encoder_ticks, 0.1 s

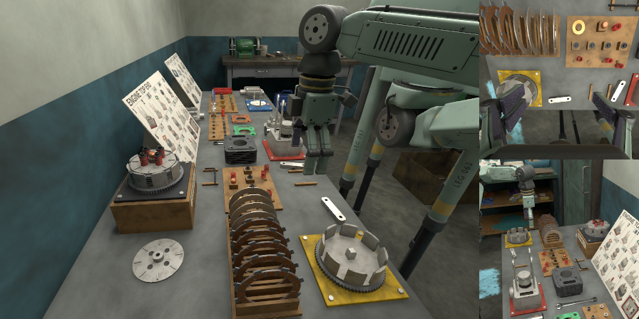R joints -52 112 60 130 -126 -96 -51, 503 -115 179, 0 0 -100, -59 -81 0, 111. Torso joints 596. Base. Camera 903 116 431, -58 -64 -51, -75 67 1
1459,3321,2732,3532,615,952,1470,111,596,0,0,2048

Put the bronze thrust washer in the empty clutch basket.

1583,3318,2787,3483,659,965,1412,71,595,0,0,2048
